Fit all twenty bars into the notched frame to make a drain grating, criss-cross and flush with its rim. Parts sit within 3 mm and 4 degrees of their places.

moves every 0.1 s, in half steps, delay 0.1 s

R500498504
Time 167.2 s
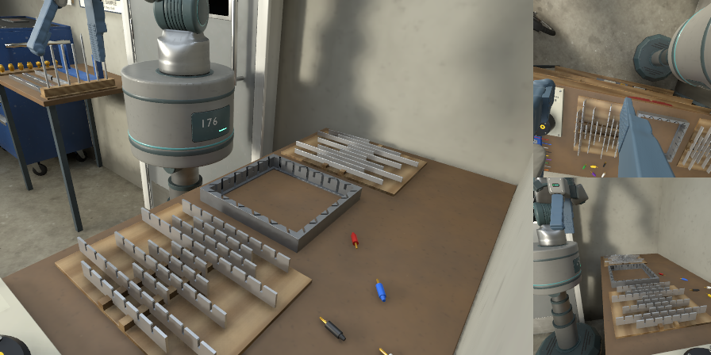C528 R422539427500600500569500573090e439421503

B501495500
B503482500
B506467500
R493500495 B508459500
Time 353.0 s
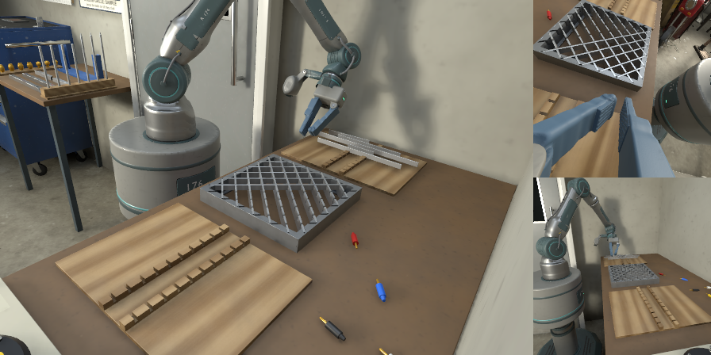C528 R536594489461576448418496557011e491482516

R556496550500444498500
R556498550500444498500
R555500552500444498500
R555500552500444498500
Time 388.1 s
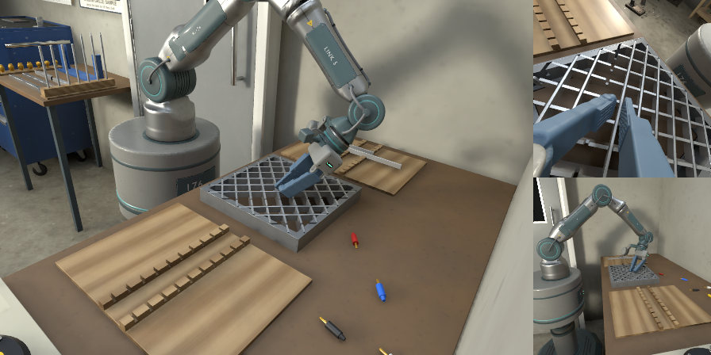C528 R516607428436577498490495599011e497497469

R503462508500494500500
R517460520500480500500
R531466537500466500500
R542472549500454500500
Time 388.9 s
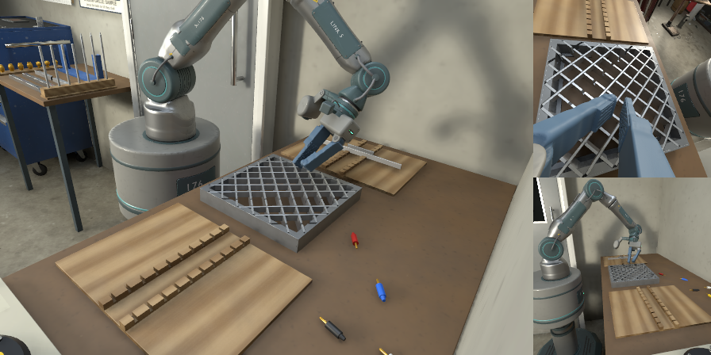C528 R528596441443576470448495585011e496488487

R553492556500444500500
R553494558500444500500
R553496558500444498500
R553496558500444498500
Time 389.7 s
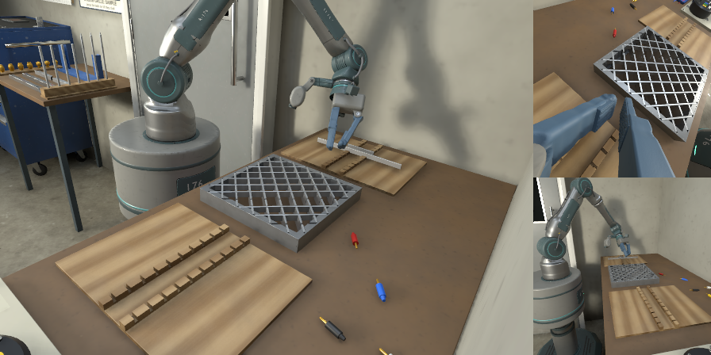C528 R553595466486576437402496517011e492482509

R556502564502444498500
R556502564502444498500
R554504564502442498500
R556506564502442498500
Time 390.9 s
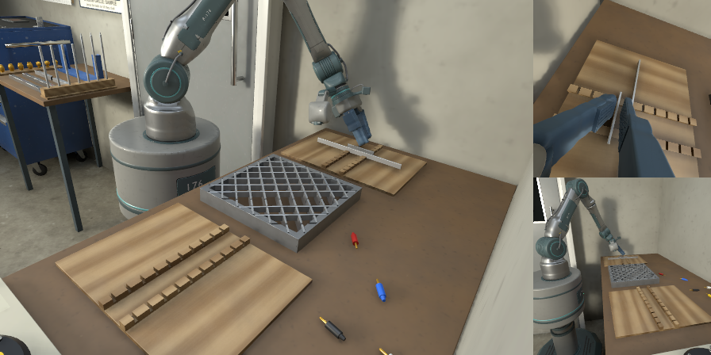C528 R585605501550576459437499422011e492482519

hold
hold
hold
R498496498
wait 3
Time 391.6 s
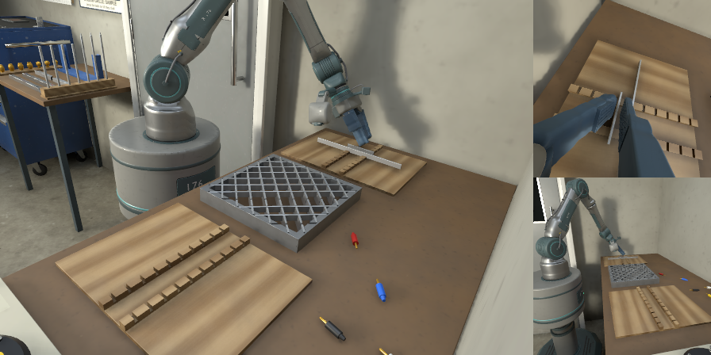C528 R585604500550576459437499422011e492482519

R496504498500500498500
R494510499
R496514500
R496516500
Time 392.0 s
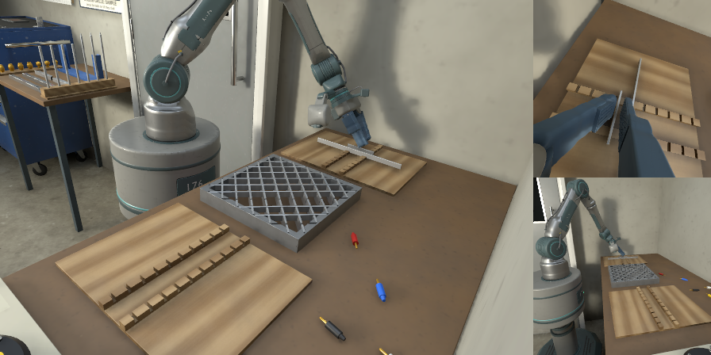C528 R584607500550576459437499422011e493483519

R498516500
R498514500
R498510502
R500506504
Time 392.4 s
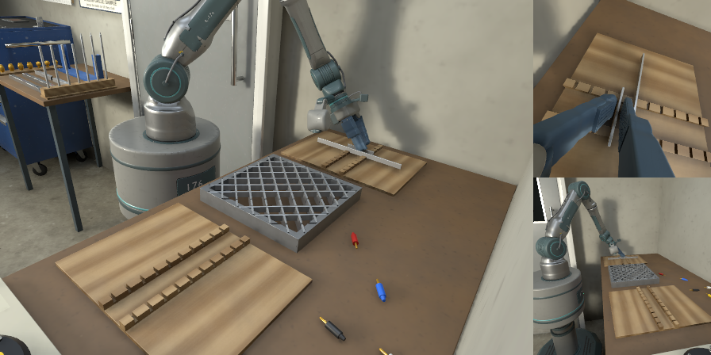C528 R584610500550576459437499422011e495485519

R500502502
hold
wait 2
R496496500500500500489
hold
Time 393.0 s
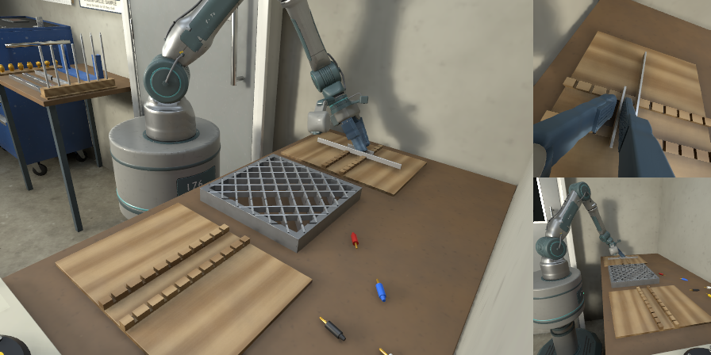C528 R585611501550576459437499422011e496486520

hold
R498498500
hold
hold
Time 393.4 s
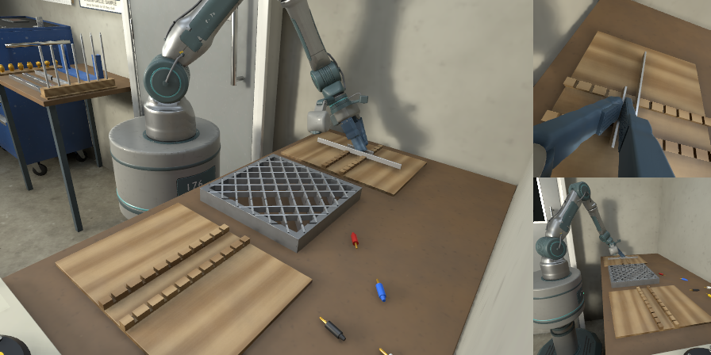C528 R585611501550576459437499422002e496485520

R498488500
R498470500
R495454493500504500500
R487452479500514500500
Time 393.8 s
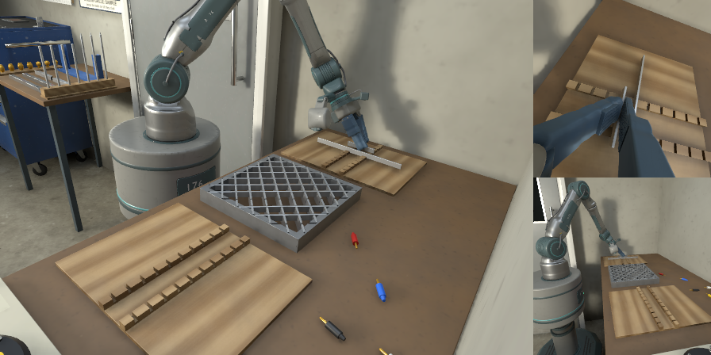C528 R584606500550576458436499423002e493483519

R475458457500526500500
R460466432500540500500
R449472415498550500500
R447480410498554500500
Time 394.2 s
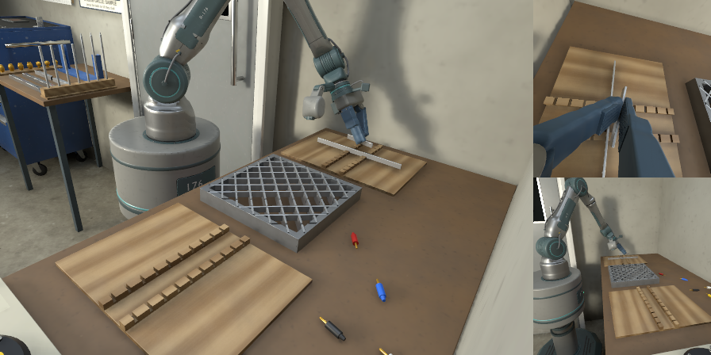C528 R577599487537576447418499442002e489480516

R445484410498556500500
R443486410498556502500
R443488410498556502500
R445490410498556500500
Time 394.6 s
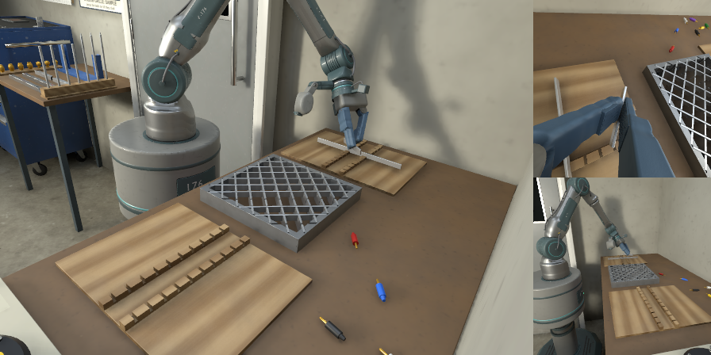C528 R567596471515576437403498475002e489480512

R445492412498554500500
R443494412498554502500
R443494414498556502500
R446494416500556502500
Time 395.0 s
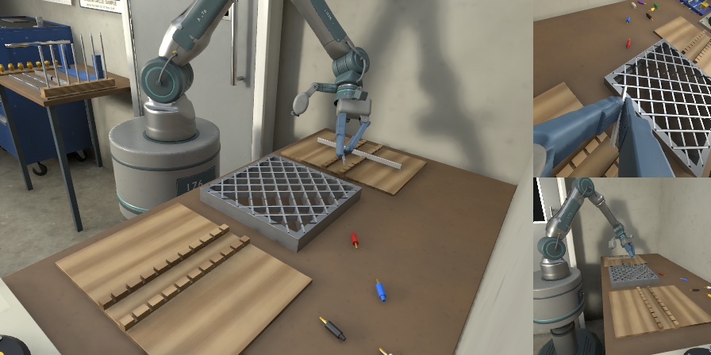C528 R555595452488576436401497516002e492482504

R446496416500554500500
R444498416498554500500
R444498416498554500500
R446498418500554502500
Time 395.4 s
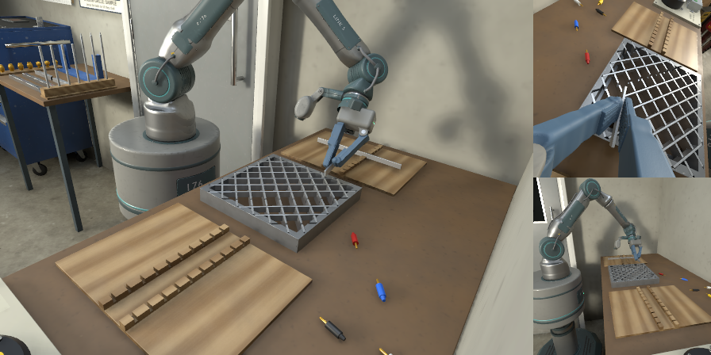C528 R544595434463576447416497554002e496487493

R446500418500554502500
R448502420498552500500
R448504420498552500500
R448506420500554500500
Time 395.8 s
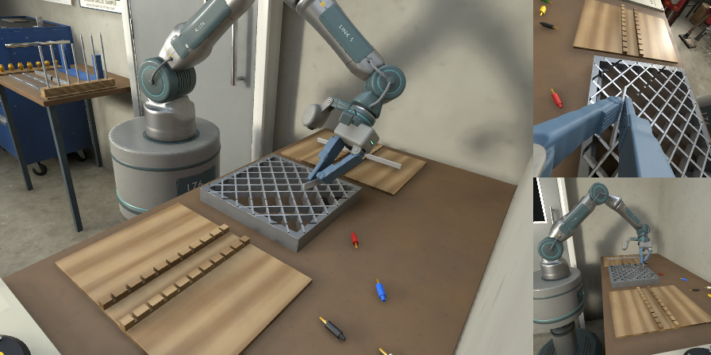C528 R532596416445576466444496583002e498494478

R448512420500554500500
R450516423500552500500
R458522437500542502500
R471528457500528502500
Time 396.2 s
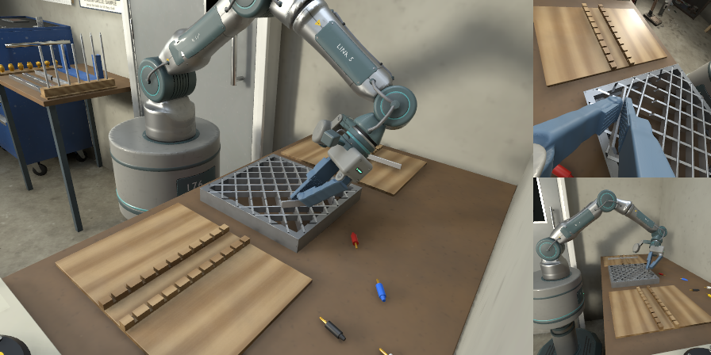C528 R522599400436576491481495598002e498505461

R483524478498514500500
hold
hold
R500496502500500500500
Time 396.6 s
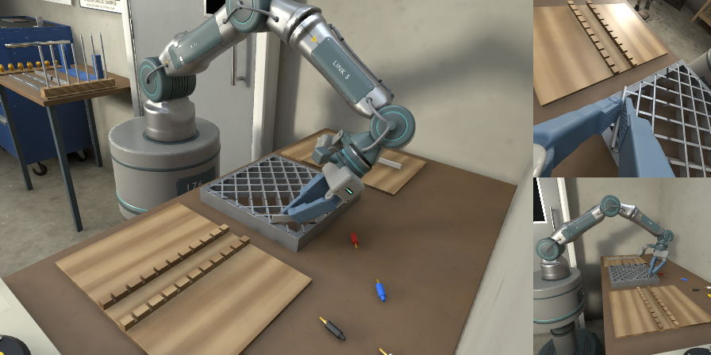C528 R519603395435576497490495599002e498511453

hold
hold
R498500504
R498504504
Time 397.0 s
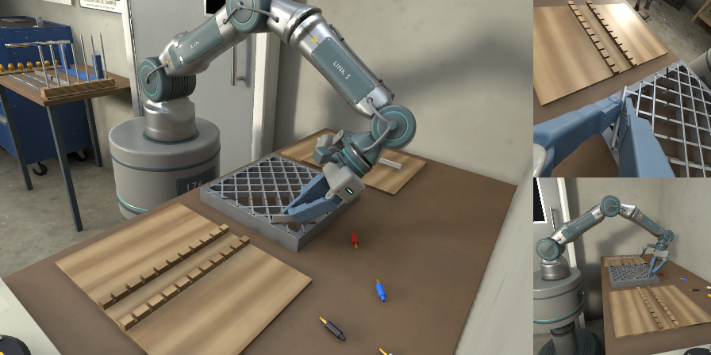C528 R519603395435576498491495599002e498511453

R500508504
R500508502
R498506502
R498504502500500498500
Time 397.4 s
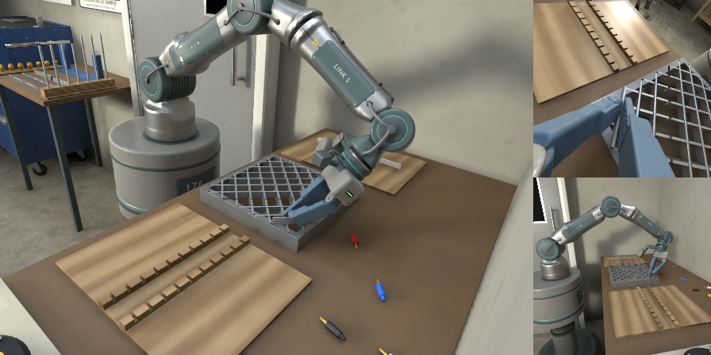C528 R519605395435576498490495599002e499512453

R498504500
R498506500
R498504500
hold
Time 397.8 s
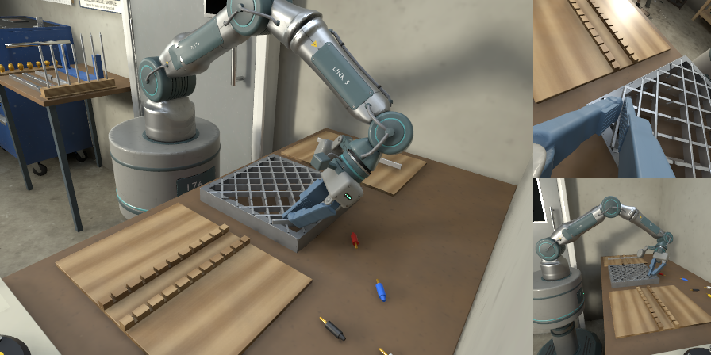C528 R519607395435576498491495599002e499513453

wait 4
R500498502
hold
hold
R498498502498500500510
R498498502498500500505
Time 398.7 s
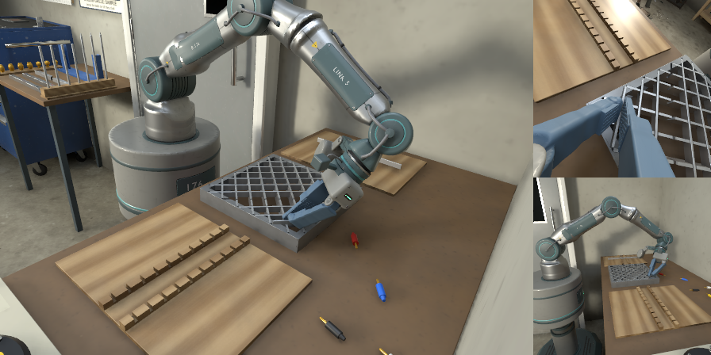C528 R520607396435576498490495599002e499513453

hold
hold
hold
hold
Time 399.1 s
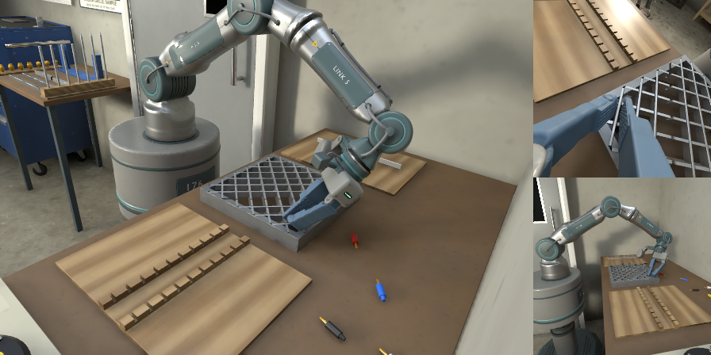C528 R519607396435576497491496599009e499512453

R498498502502500500500
R498492504
R500478504
R503462510500494498500
R514458531500480498500
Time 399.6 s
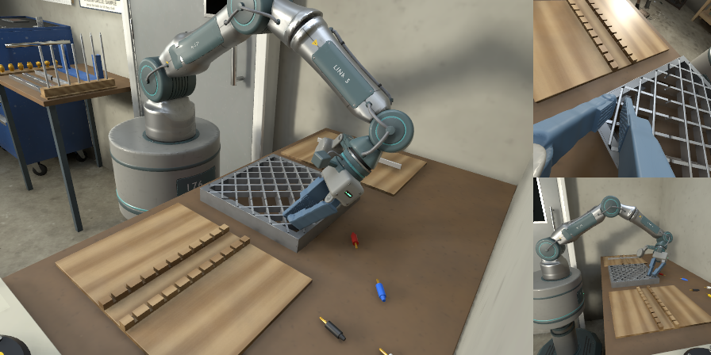C528 R520605396435576498491495599011e499512454

R526460551500464500500
R538468568498452500500
R544474577498446500500
R546480581500444500500
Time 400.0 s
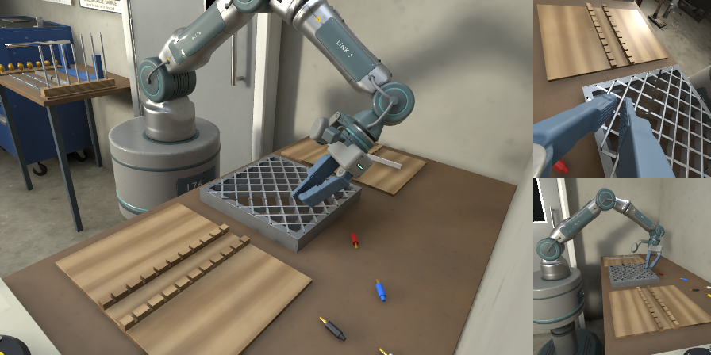C528 R525598406438576482467496594011e498501465

R548484579500444500500
R548486579500444498500
R548488581500444498500
R548490581500444500500
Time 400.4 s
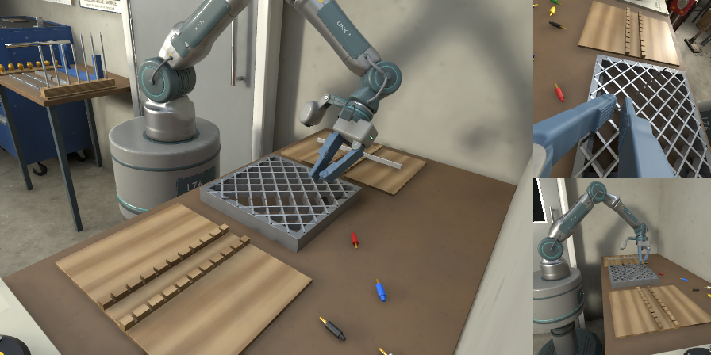C528 R537594425454576454427497568011e496488487

R548492581502444500500
R548492581502444498500
R548492581502444498500
R548494583500444498500
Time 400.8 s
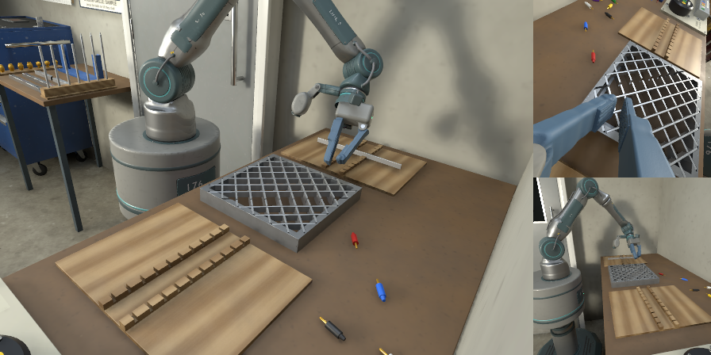C528 R548593442477576439405497532011e491482499

R548496583500444498500
R548496583502444498500
R548498583502444500500
R549500585502444500500
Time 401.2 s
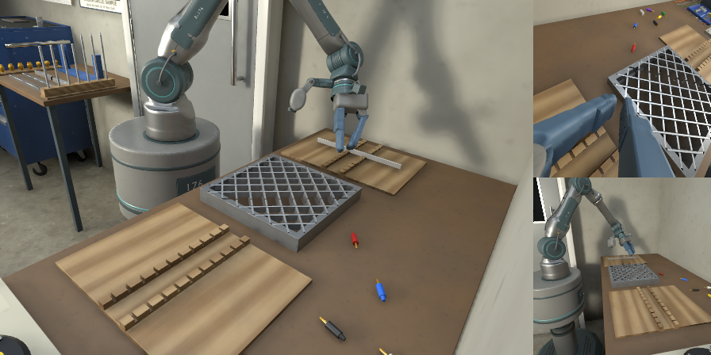C528 R559592460505576435400498490011e486478508

R549502587502444498500
R549502587502444498500
R549506587502444498500
R547510587502444498500
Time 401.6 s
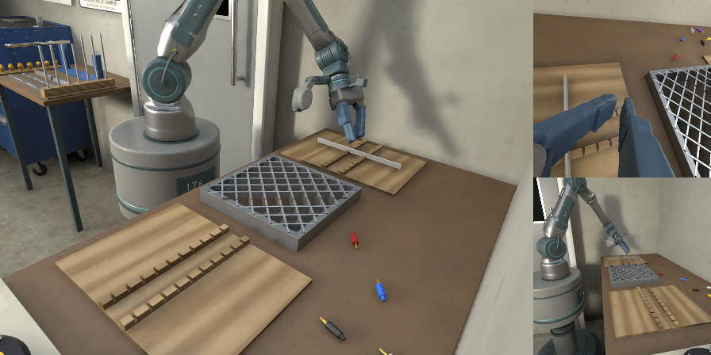C528 R571593479531576443413498451011e484477514

R542516582502448500500
R532522563502460500500
R521528540502474500500
R508520517502488498500
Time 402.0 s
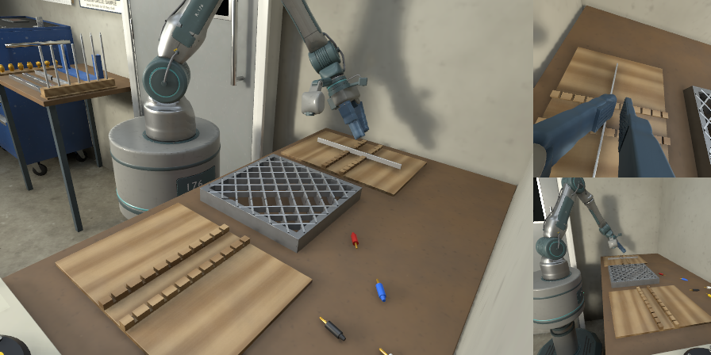C528 R579598495548576457435498424011e486478516

R500504504502496498500
hold
hold
R498498500
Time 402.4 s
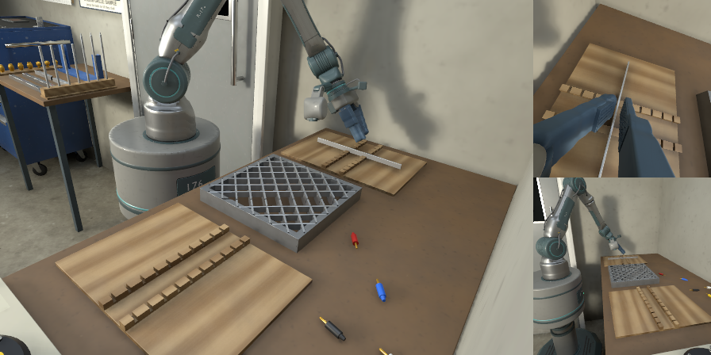C528 R580599496550576459437499422011e486478516

hold
R498504500
R498516498
R498526498
R498528498
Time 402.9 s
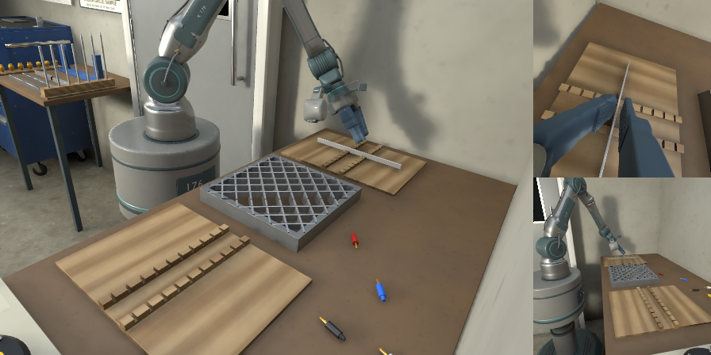C528 R580601496550576459437500422011e487479516

R498524500
R498520500
R498518500
R496516500
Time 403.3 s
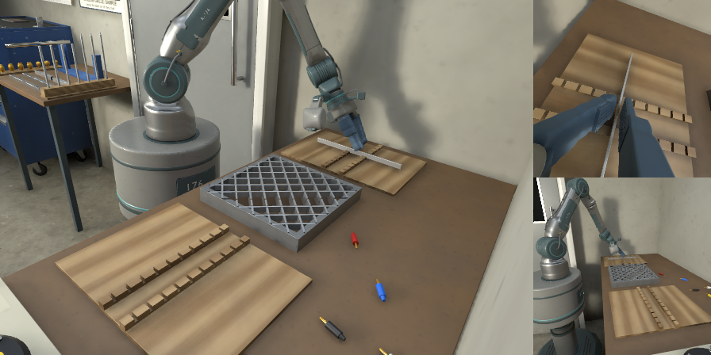C528 R580607496550576459437500422011e492482517

R496514500
R500508502
R500504504
hold
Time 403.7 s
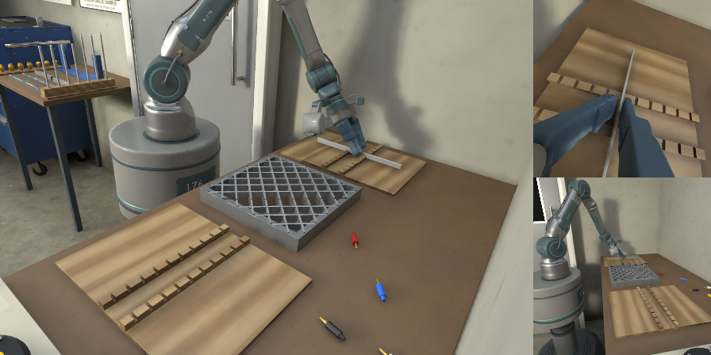C528 R581611496550576459437500422011e494484517

hold
hold
R498496500500500500489
hold
hold
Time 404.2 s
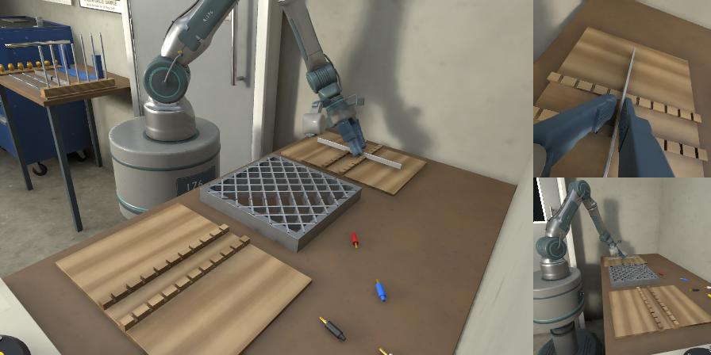C528 R581611496550576459437499422009e494484517

hold
hold
hold
R498486500
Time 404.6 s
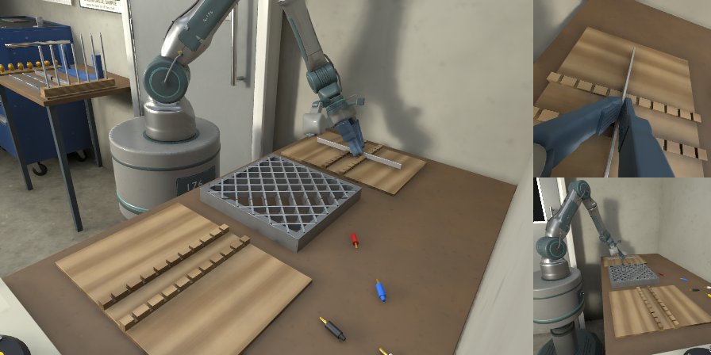C528 R581611496550576459437499422003e494484517

R498468500
R493454495500504500500
R486452484500512500500
R476456467500526500500
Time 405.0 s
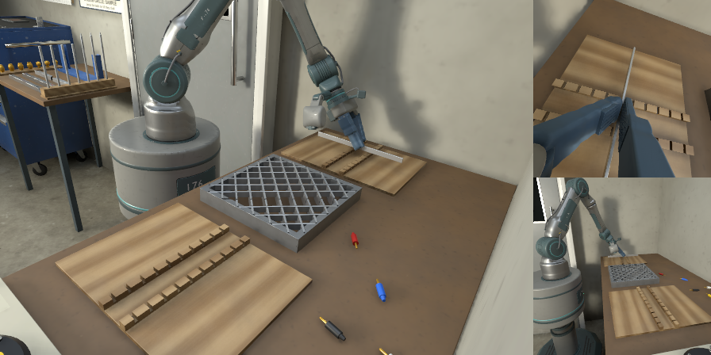C528 R580605495549576458435499424003e491481517

R462466448500540500500
R452474437498550500500
R447480432498554500500
R446484434498556500500
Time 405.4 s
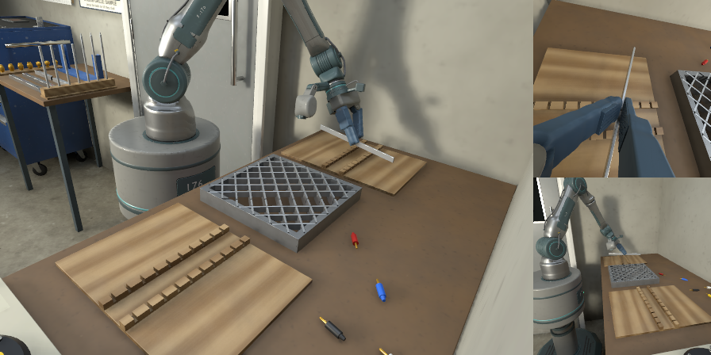C528 R572598484534576445415499447003e487479515

R444486434498554500500
R444490434498554502500
R446490434500556502500
R446492436500556502500
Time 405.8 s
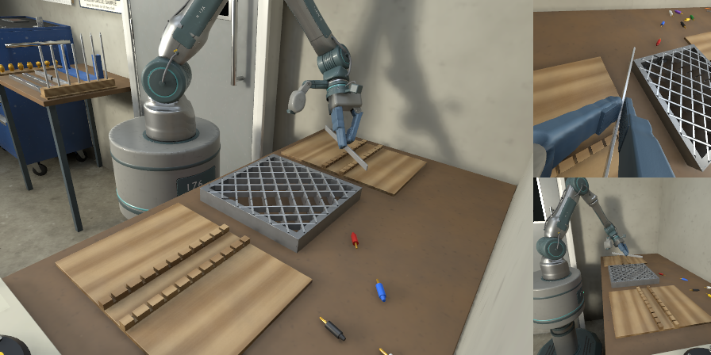C528 R560596470509576436401498485003e488479512

R446492436498554500500
R444494436498554500500
R444494438498554502500
R446494440500554502500
